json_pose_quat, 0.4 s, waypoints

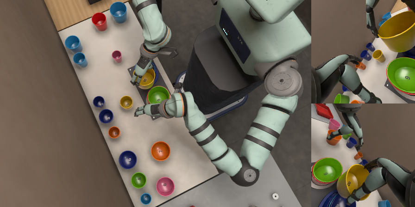R 462 -41 182, 0 -1 -100, 91 41 0, 79, tips 13 -10 104, 17 83 105, 4 82 106. L 493 97 152, 0 -2 -100, -92 38 -1, 81, tips 13 20 98, 18 -98 98, 3 -99 100. Base. Camera 546 258 1050, -9 -20 -98, -90 44 -1
{"right": {"position": [0.462, -0.041, 0.182], "rotation": [0.001, 0.543, 0.840, -0.003], "gripper": 0.079, "thumb": [0.013, -0.010, 0.104], "index": [0.017, 0.083, 0.105], "middle": [0.004, 0.082, 0.106]}, "left": {"position": [0.493, 0.097, 0.152], "rotation": [0.007, 0.557, -0.831, 0.009], "gripper": 0.081, "thumb": [0.013, 0.020, 0.098], "index": [0.018, -0.098, 0.098], "middle": [0.003, -0.099, 0.100]}, "base": [0.000, 0.000, 0.000]}

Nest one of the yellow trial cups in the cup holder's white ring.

{"right": {"position": [0.436, 0.039, 0.165], "rotation": [0.001, 0.491, 0.871, -0.002], "gripper": 0.065, "thumb": [0.013, 0.001, 0.106], "index": [0.017, 0.076, 0.107], "middle": [0.004, 0.078, 0.106]}, "left": {"position": [0.521, 0.210, 0.125], "rotation": [0.003, 0.601, -0.799, 0.004]}}
